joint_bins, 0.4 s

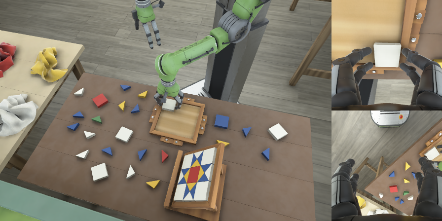R joints -26 -39 88 62 123 143 60, 387 -45 239, 0 0 -100, 0 100 0, 126, tips 18 -74 147, 18 74 147, -18 74 147, -18 -74 147. L joints 1 -19 39 70 145 109 -81, 422 203 37, 0 0 -100, 70 -71 0, 61, tips 18 38 146, 18 -39 146, -18 -38 146, -18 38 146. Torso joints 846. Base. Camera 698 744 914, -23 -49 -84, -87 49 -4

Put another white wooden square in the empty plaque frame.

128 128 128 128 128 128 128 255 128 128 128 128 128 128 128 128 128 128 128 128 166 107 144 145 118 145 103 130 128 129 128 128 128 128 128 128 128 128 129 128 128 128 128 128
